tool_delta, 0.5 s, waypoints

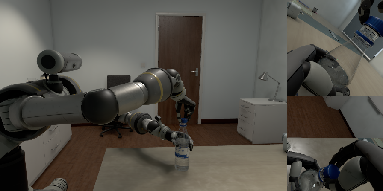R 166 242 789, 1 100 0, 77 0 64, 25, tips 13 20 104, 19 56 105, 5 57 105, -8 34 48, -18 34 44. L 168 349 772, 11 17 -98, -99 0 -11, 42, tips 14 -10 104, 18 -65 105, 4 -65 105, -10 -69 102, -23 -76 91. Camera 466, 0 17 98, 100 0 0

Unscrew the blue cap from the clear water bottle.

R499500485500500500485t499516496i499492498m500492497r499501499l500501499 L493500500500499499485t496466491i498515497m500513496r500505500l500501501
